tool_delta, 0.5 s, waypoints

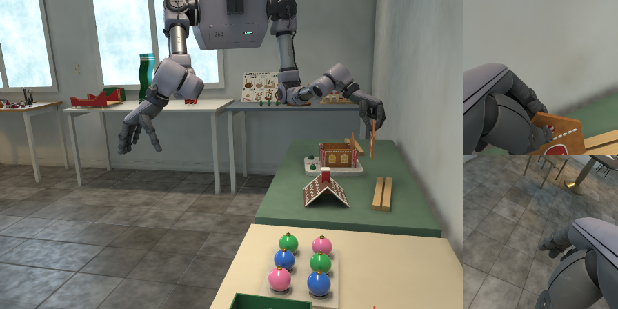R -268 259 1046, 3 99 -17, -94 9 34, 96, tips 15 -12 123, 26 105 124, 5 106 125, -16 106 122, -40 102 103. L 472 282 1305, 2 95 -32, -96 11 25, 0, tips 15 -40 124, 21 -55 125, 5 -54 125, -12 -42 56, -28 -40 51. Base. Camera 1299, -1 26 96, 100 5 0

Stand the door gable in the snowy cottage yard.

R500500500 L500500500499501501500t504474488i499514494m500512494r500500500l500500500 B446452500
